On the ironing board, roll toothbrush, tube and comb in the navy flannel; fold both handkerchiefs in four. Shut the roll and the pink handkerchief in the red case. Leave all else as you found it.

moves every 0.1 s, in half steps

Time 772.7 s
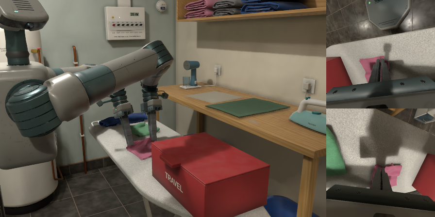C515 R486621554506593463546465418002e490526499 L462621542523593471461536585005e402556632

L495508503498500499500
hold
hold
hold
R500496500 L498494499
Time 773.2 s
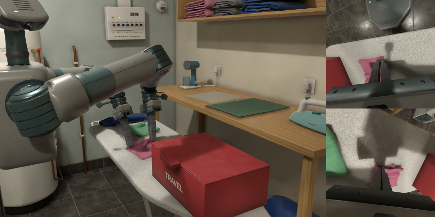C515 R486622554507592462545463419002e489528501 L462622542524592470461538584005e399557633

R500492500 L498492499
R498486500502500501500 L496486499
R499482502504500501500 L496480501
R497476505507500502500 L495474503500502500500
R494474510509500502500 L492472508
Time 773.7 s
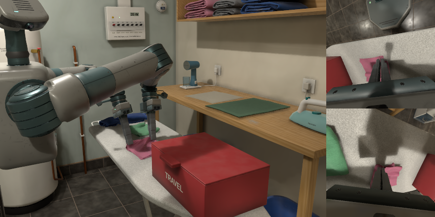C515 R486620555506593463546465418002e490527500 L461621543524592470461538584005e399555634

R492478516509502504500 L489476515500502502500
R489484521512502505500 L486484520503500503500
R486490526510502506500 L485490524505500505500
R486494528509502504500 L484496527507500504500
R485498530509500504500 L482498529510500506500
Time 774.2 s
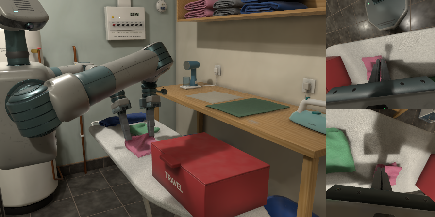C515 R483617559502595469546472416002e490526499 L459617547523593472461535585005e395553635

R485500530509500504500 L482502529509500504500
R486508526509500502500 L483508525507500504500e486490503
R489514521e492514508 L486514520e484498504
R491518514504500501500e493520512 L489518515505500503500
R495518512 L490520511
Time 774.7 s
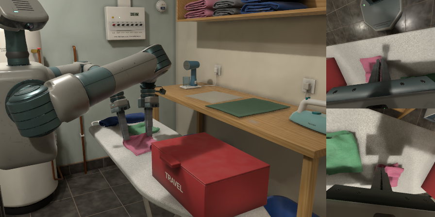C515 R481619564500596473546476415002e489528501 L457619552521595476460531586005e392552636

R496518507502500501500 L493518506
R497514505 L495514503
hold
hold
hold
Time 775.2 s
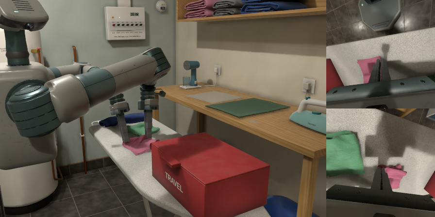C515 R480622566499597474546477414002e488531502 L456622554520595477460530587005e391553636

hold
R500500500502500500510 L498500499500500502510
R499498502502500500513 L497500503500500502511
R497498505 L495500505
R495496505501502498507 L496498507502498500507
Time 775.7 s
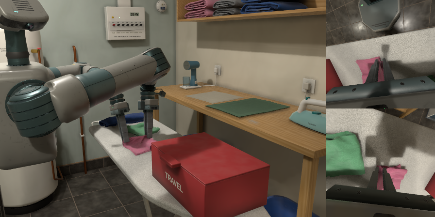C515 R480622567500597475546478414023e488531503 L456622555520595477460529587023e390553636

R493496506 L494496508
R493496506502500500505 L493496506502498500505
R495494505 L495494505
R497494505 L497494505
hold
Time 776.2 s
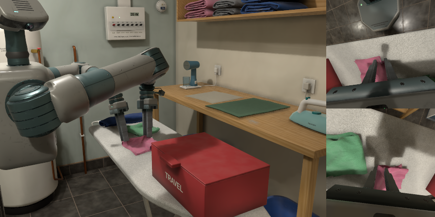C515 R479621568500597475546478414027e487531504 L455621556520595478459529587028e388553637

hold
hold
R498496499
R498492499 L498492499
R496486501 L496486499
R497476503 L494476501
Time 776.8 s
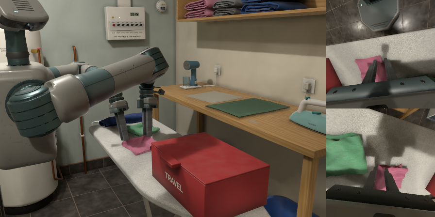C515 R479620569500597475546478414027e486530504 L454620557520595478459529587028e388552637

R496466507 L495468503
R496456507 L493458506
R497450505 L490450509500500500503
R499446502502498501500 L488448511502498501500
R502444500507496502500 L487446513503496503500
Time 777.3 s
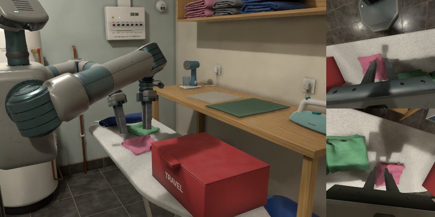C515 R479613571500597475546478414027e485527504 L453613559520595478459529587031e385548637

R505442497510496506500 L487448513506494507500e494466501
R510444489510494506500 L487450513506492507503e496464499
R513446487510494508500 L489452513506492507500e496462499
R513448485510494506503 L487456513506492507500e496470499
R512454483510494506500 L486462512504492507500e496476499
